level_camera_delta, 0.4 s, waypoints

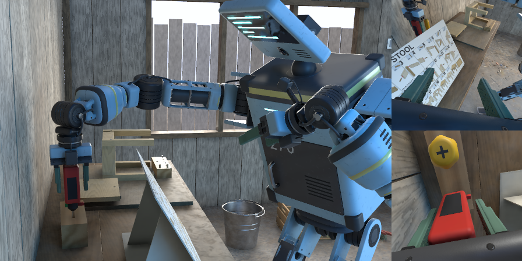R -337 444 1286, 2 100 1, 96 -2 29, 62. L 149 249 1082, -55 50 67, 81 16 56, 74. Base. Camera 1405, 0 21 98, 100 -2 0

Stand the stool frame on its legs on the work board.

R500497499500500500513 L499500500501500500500 B500500500
